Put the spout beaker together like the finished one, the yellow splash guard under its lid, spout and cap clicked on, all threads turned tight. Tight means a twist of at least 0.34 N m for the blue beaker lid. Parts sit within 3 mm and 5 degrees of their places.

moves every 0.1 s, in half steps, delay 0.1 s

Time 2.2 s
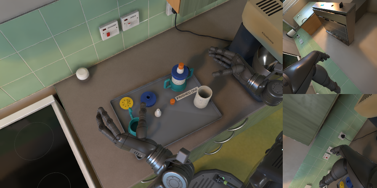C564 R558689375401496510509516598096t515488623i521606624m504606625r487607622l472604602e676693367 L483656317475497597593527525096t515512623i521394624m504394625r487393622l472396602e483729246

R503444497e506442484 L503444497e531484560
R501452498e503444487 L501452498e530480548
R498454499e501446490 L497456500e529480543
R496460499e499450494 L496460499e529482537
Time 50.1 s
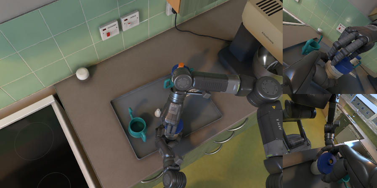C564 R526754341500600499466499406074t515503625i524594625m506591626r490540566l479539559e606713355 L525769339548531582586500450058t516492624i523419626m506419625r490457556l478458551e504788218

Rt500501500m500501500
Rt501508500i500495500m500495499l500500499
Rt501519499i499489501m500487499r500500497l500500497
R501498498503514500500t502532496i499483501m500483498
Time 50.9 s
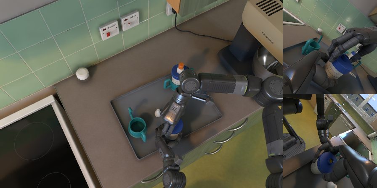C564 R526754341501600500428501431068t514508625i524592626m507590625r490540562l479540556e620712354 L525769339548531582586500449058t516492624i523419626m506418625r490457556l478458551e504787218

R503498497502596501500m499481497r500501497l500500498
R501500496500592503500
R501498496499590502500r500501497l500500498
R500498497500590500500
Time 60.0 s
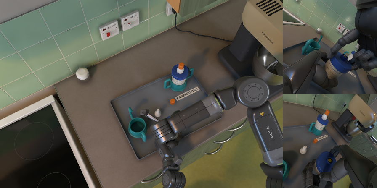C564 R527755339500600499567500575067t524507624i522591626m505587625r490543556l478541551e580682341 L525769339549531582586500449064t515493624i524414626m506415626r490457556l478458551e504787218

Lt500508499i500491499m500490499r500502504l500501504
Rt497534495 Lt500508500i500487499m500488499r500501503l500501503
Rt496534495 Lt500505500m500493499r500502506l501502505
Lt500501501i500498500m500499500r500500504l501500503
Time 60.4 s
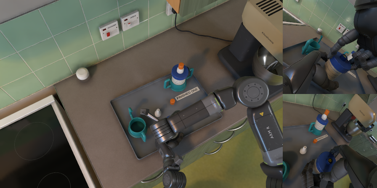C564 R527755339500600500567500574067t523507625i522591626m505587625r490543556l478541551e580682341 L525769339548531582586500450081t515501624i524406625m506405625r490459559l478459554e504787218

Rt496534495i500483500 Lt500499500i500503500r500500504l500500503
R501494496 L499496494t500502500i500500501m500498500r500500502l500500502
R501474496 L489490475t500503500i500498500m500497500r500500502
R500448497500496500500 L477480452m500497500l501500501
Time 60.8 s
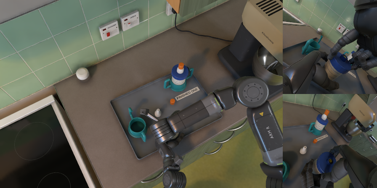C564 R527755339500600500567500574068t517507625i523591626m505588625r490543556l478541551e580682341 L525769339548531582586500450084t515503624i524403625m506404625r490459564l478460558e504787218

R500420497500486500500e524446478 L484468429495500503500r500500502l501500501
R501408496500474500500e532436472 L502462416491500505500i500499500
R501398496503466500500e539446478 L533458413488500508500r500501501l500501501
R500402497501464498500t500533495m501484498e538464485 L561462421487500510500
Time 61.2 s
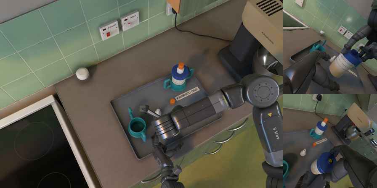C564 R526741339500600500560500580068t516507625i524591626m505589625r490543556l478541551e584673337 L522764326547535581587500450090t515506624i524401625m507401625r490459566l479460559e499787210

R485404503500464500500e526470485 L573460423484500510500
R468416504500466500500e512468476 L564464423484500510500
R442432507502464501500e489466467 L519472440485502508500
R423454508500464500500e468482473 L464486468485502508500
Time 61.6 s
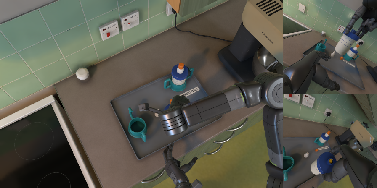C564 R523722340500600500537500593068t514507625i524591626m506589626r490543556l478541551e590665333 L535757309544546577587500450090t515506624i524400625m507401625r490460566l478461560e502788212

R407472511500464500500e453502481 L430492506485500508500
R403492513500464500500e446516489 L419496541485500508500
R406510515502464501500 L427498553486500507500
R409520515502464501500 L440494547489500507500
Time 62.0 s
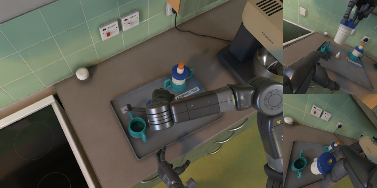C564 R506715342501600499511500599068t514507625i524591626m506589626r490543556l478541551e581665329 L524755309541557571587500450090t515506624i524401625m507401625r490460566l478461560e493782214

R427544509502464501500 L467496527493500505500
R449564505500464503500
R476576501500466503500
R493578499500470503500
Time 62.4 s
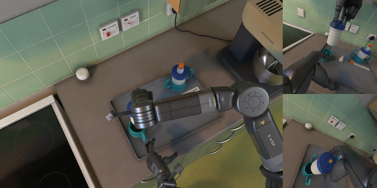C564 R489724345501600500485500599068t514507625i524591626m506589626r490543556l478541551e572672330 L515755316540562568586500450090t515506624i524401625m507401625r490460566l478461560e490778218

R501568498500476500500
R501552498500484500500
R501528498499492502500
L500498497
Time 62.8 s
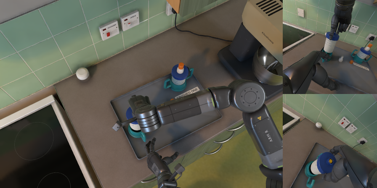C564 R488739345501600500467500594068t514507625i524591626m506589626r490543556l478541551e574679336 L516755316539562568587500450090t515506624i524401625m507401625r490460566l478461560e490778218

R503498497
Rt503533494
hold
hold
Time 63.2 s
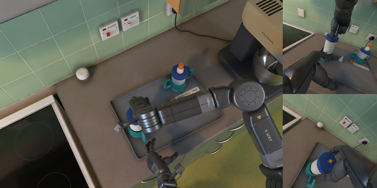C564 R488740345500600499466501594068t514507624i524591626m506589626r490543556l478541551e574679337 L516755316539562568587500450090t515506624i524401625m507401625r490460566l478461560e490778218

hold
hold
L501498498
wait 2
Li499500500
Lt500502500i497498500m499511500
Lt500504499i495496499m498537487
Lt500505499i493495499m499551464
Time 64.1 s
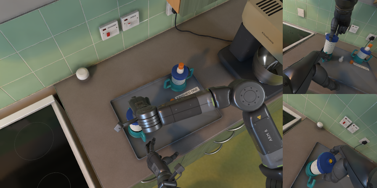C564 R488740345500600499466501594068t514507624i524591626m506589626r490543556l478541551e574679337 L515755316539562568587500450089t515507624i522399625m506408625r490460566l478461560e490778218

Lt500505499i494496499m501539456
Lm501518468
hold
Lm500502493
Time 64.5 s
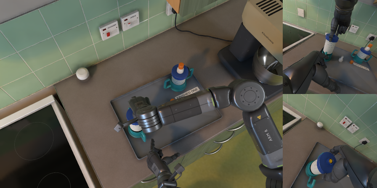C564 R488740345500600499466501594068t514507624i524591626m506589626r490543556l478541551e574679337 L515755316539562568587500450072t515512623i515396624m506456580r490460566l478461560e490778218

Lm500500495
hold
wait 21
Rt504533495i497483499m501483497
hold
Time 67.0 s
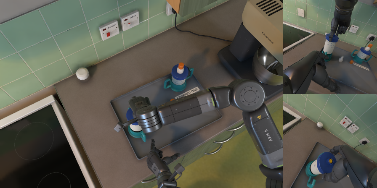C564 R488740345500600499466501594068t514507624i524591626m506589626r490543556l478541551e574679337 L515755316539562568587500450071t515512623i515396624m506456575r490460566l478461560e490778218

hold
hold
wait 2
Rt501534495i498484500m501484498
hold
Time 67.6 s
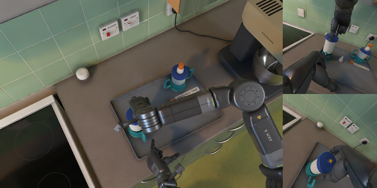C564 R488740345500600499466501594068t516507624i523591625m506589625r490543556l478541551e574679337 L515755316539562568587500450071t515512623i515396624m506456575r490460566l478461560e490778218

hold
hold
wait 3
Rt500533494m501484497
hold
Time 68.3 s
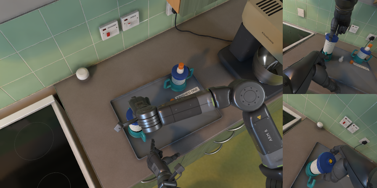C564 R488740345500600499466501594068t515507625i523591625m506589626r490543556l478541551e574679337 L515755316539562568587500450071t515512623i515396624m506456575r490460566l478461560e490778218

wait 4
Rt503533495
hold
hold
hold
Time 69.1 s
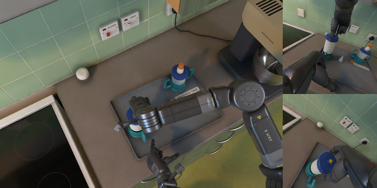C564 R488740345500600499466501594068t514507624i523591625m507589625r490543556l478541551e574679337 L515755316539562568587500450071t515512623i515396624m506456575r490460566l478461560e490778218

R501502498
R501510498
R501516498
R501516498
R501520498
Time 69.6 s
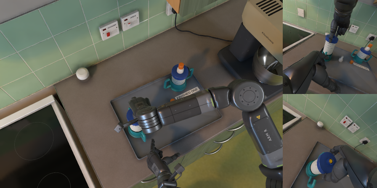C564 R489743345500600499466501594068t514507624i523591625m507589625r490543556l478541551e574680337 L515755316539562568587500450071t515512623i515396624m506456575r490460566l478461560e490778218

R501526498
R501528498t504533495e494506501
R501526498
R500526497
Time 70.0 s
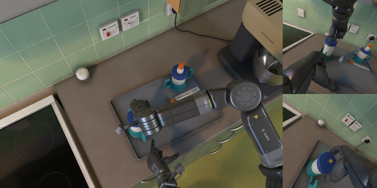C564 R489748346500600499467501594068t514507624i523591625m507589625r490543556l478541551e573682338 L515755316539562568587500450071t515512623i515396624m506456575r490460566l478461560e490778218

R501526496t502525497i498488500m500488498
R500516497t500509500i499496500m500496500
Rt499500500i500501500m500501500 L501498498
R501496498t500499500i500501500m500501500
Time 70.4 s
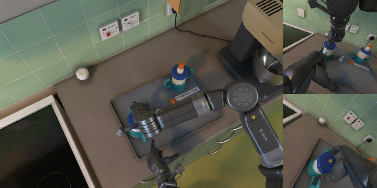C564 R488754346500600499466501594069t515507624i523592625m506589625r490543556l478541551e572684338 L515755316539562568587500450071t515512623i515396624m506456575r490460566l478461560e490778218

Rt500499500i500502500m500502500
Rt500498500i500502500m500502500
Rt500494500i500505500m500505500r500499501l500499501
Rt500489500i500506501m500510500r500500503l501498503
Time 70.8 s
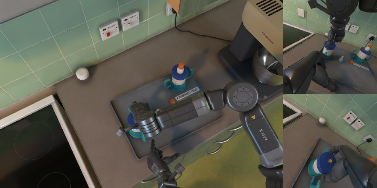C564 R489753346500600499466501594075t515503624i524594625m506592625r490543556l478541551e572684338 L516755316539562568587500450071t515512623i515396624m506456575r490460566l478461560e490778218

Rt500492500i500507500m500507500r500499504l501498505
Ri500502500m500502500r500497505
Ri500498500r500498506
Rt500501500i500500499l500500502
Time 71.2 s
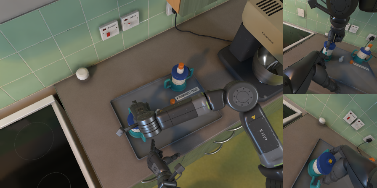C564 R489753346500600499466501594089t515494624i523597627m506599625r490540562l479539556e572684338 L516755316539562568587500450071t515512623i515396624m506456575r490460566l478461560e490778218

Ri501504498r500501503
Ri501505497r500500502l500500502
Ri501506497
Ri500500498l501500502
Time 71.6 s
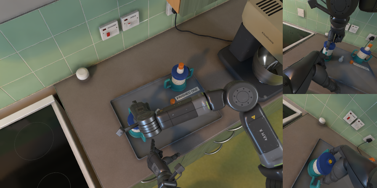C564 R489753346500600499466501594089t515495624i524600625m506599625r490540566l478539558e572684338 L516755316539562568587500450071t515512623i515396624m506456575r490460566l478461560e490778218

Ri500499500
hold
hold
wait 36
R504472498502500501500 L515476489500498500500t500490501i500505501e489482517
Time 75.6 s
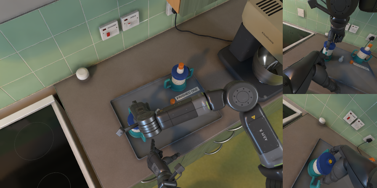C564 R489753346500600499466501594088t515495624i524599625m506599625r490540566l479539559e572684338 L516755316539562568587500450071t515512623i515396624m506456575r490460566l478461560e490778218

R512450505501500506500 L528452482497496500500t500485501i500510501e470456535
R542450522496504517500 L542430475497494500500t500485501i500512501e458424556
R578468541494506526500 L550418471497492500500t500487500i500508499e455400569
R597480552492506532500 L556410474496490502500t500487500i500508499e465382580
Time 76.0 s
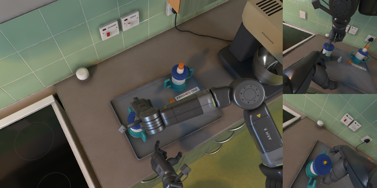C564 R492746348495600499467499595088t515495624i524599625m506599625r490540566l479539559e579681340 L520747313537562569588499452052t515499624i515407626m506456575r490460566l478461560e485769224

R600482555490506534500 L555406478496490502500t500487500i500510499e478368583
R597486552492508532500 L549410497496492502500t500488500i500512500e491360576
R594488550490508531500 L539418522496492502500t500490500i500513500e500360565
R595486551492506532500 L518442557496490502500t500492500i500512500e502372544
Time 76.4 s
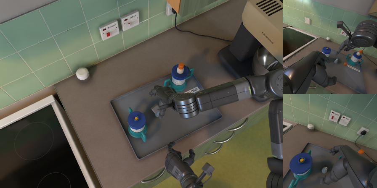C564 R514742360468595493473498596088t515495624i524599625m506599625r490540566l479539559e618689350 L532726310531565570591500459028t515482624i515421625m506456575r490460566l478461560e480735244

R595486551492506532500 L498474584496490502500t501494499i501509499m500500499r500500499l501500499e500396521
R595486551492508532500 L480506593497490500500t500502500i499501500r501500500l501500500e498418506
R595488551492508532500 L468530588499492502500t500501500i499500500r501500500e500434500
R592490549492506532500 L460550576499492502500t501487497i501514497m500500499r500500499l500499499e498446496
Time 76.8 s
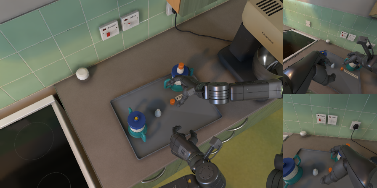C564 R533739371446584490479498598088t515495624i524599625m506599625r490540566l479539559e646705346 L531723327525567570594499467019t515477624i515429625m506456574r490460566l479461559e480716247

R584490546493506530500 L455566567499492502500t500499500i500501500m500500501r499500500l500499500e501456498
R559502536494506523500 L452578554497490500500t501492499i501507499m501500500r499500500e503484503
R530508523496504515500 L453580547497490500500t499506502i499493502m500500501r500500501l500500501e506516508
R508508509 L453584544497492500500i499496501e509538511
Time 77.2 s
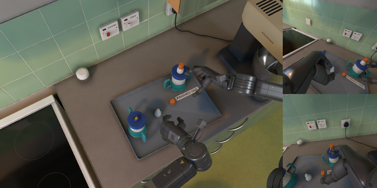C564 R547738380431572488482499598088t515495624i524599625m506599625r490540566l479539559e659718339 L523735340520568570596500472012t515472623i516435624m506456574r490460566l479460559e480711247

L453586541497492500500e513546513
R498500499500500500500 L455584541499490502500t500502500
L462580539499490502500e523566519
L478566536499494502500e526564516
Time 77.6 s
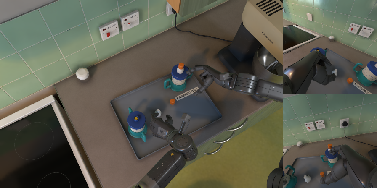C564 R548740381429570488483500599088t515495624i524599625m506599625r490540566l479539559e660719337 L513753350515570570598500479017t515476625i515431625m506456574r490460566l479461560e482720249

L488556529499496502500e527544517
L497528516
R499496494 L499510502
hold
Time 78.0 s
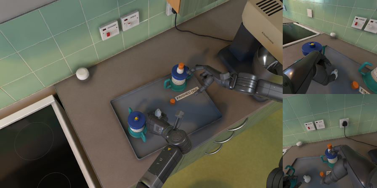C564 R548740382429570488483500599088t515495624i524599625m506599625r490540566l479539559e660719337 L510765357512571570598500482017t515476624i515431625m506456574r490460566l479461560e487729252

hold
hold
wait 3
R497498497
hold
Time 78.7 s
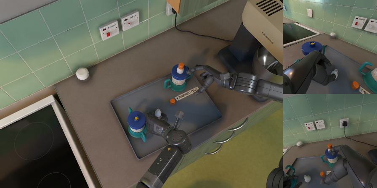C564 R548739381429570488483500599088t515495624i524599625m506599625r490540566l479539559e660719338 L510765356512571570598500482017t515476624i515431625m506456574r490460566l479461560e487729252

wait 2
Ri499500500m500499500
Rt500498500i497502500m499486498
Rt500495499i494505499m498459483
Rt500494499i493506499m499452464
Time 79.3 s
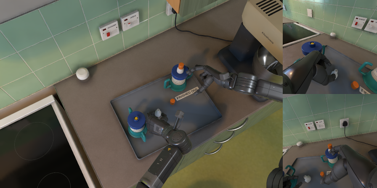C564 R548739381429570488483500599087t515495624i523599625m506595625r490540566l479539559e660719338 L510765356512571570598500482017t515476624i515431625m506456574r490460566l479461560e487729252

Rt500495499i494504499m501464454
hold
hold
Rm501499495
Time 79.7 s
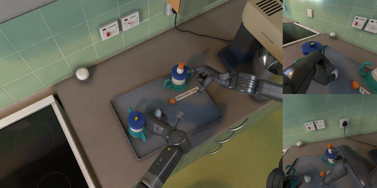C564 R548739381429570488483500599072t515488623i515605624m506545579r490540566l479539559e660719338 L510765356512571570598500482017t515476624i515431625m506456574r490460566l479461560e487729252

hold
Rt500505501i500495501m500500499 L502508507
Rt500510501i500489501 L505528519e525532513
Rt500512501i500488501 L505542528498500499500t500494500i500505500e534546513
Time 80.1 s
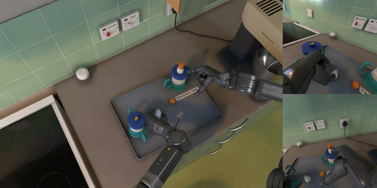C564 R548739381429570488483500599066t515491624i515600625m506544574r490540566l479539559e660719338 L510766358512571570598500482017t515476624i515431625m506456574r490460566l479461560e489732253

Rt500512500i500492499 L505538525
Rt500511500i500491499 L503524515i500505500
Rt500512500i500489500 Lt500496500i500506500
Rt500512500i500488500 Lt500496500i500506500
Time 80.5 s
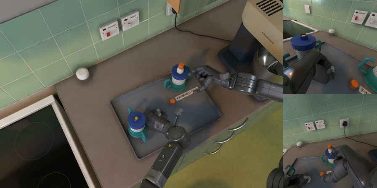C564 R548740382429570488483500599046t515505624i515589625m506544574r490540566l479539559e660719338 L511774362513571569598500482010t515470624i515435626m506456574r490460566l479461560e493736255

Rt500511500i500488500 Lt500496500i501506500
Rt500509500i500495500 Lt500495500i501506500
Rt500502500i500495500 Lt500497499i500504499
Rt500502500 Lt501493498i501508497m500500498r500500498l500500498
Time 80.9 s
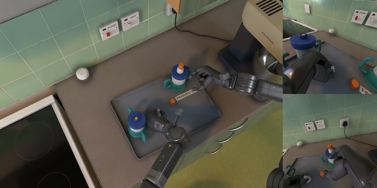C564 R548739381429570488483500599026t515518624i515575625m506544574r490540566l479539559e660719338 L511774362513571569598500482004t515468625i516440626m506456574r490460566l479461560e493736255

Rt501500500 Lt501489496i502511495m500500497r500500497
Rt501506499i501493499m500500498r500500499l500500499 Lt501488496i502511496m500500497l501500497
Rt500501500i500499500m500499500r500500501l500500501 Lt501487496i502512496m500500497r500500497
Rt500501500i500501500m500500501r500500501l500500501 Lm500500497r500500497l501499498
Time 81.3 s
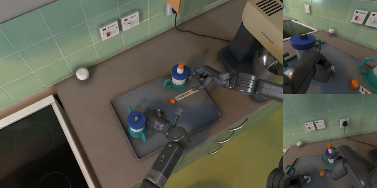C564 R548739381429570488483500599022t515520624i515571625m506544574r490540566l479539559e660719338 L511774362513571569598500482003t515467624i516442625m506456572r490460564l479461557e493736255

Rm500500501l500500501 L502484494501504498500m500500497r500500497l501500498
L507460488501508498500m500500497r500500497l500500498
Rr500500499 L516436474500516500500
L528420461500524500500m500500497r500499497l500500498e458460478
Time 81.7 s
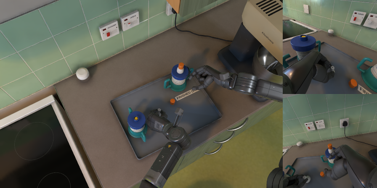C564 R548740381429570488483500599021t515521624i516572625m506543574r490540567l479539560e660719338 L512770362515571569598499480003t515467624i516442626m506456568r490460560l479460555e491735254

L535412451500530500500e455454473
L541410448500532500500m500500497l500499498e458442473
L538410446500532500500e459440468
L529410441500532500500t502488496m500499498r499499499e458446463
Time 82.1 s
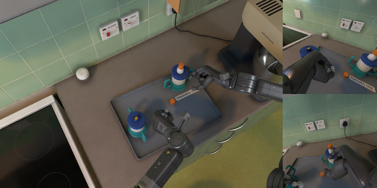C564 R548739381429570488483500599021t515521624i516572625m506543574r490540566l479539560e660719338 L519753353528571565592500461003t515467624i516442626m506456565r490459558l479460553e482726248

L507420433500532500500e450458445
L475440427500532500500t502488497m500499499l500499499e442474428
L441458433500534500500r500499499e437488411
L412482452498534499500e444504408
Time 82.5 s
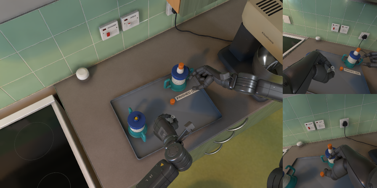C564 R548739381429570488483500599021t515521624i516572625m506543574r490540566l479539560e660719338 L521737339541571557581500441004t515467624i516442626m506455563r490458557l478459552e471717237

L396494484498532499500e462506430
L394500518498532499500e483508465
L403498541501530498500e500508500
L415498549503528500500
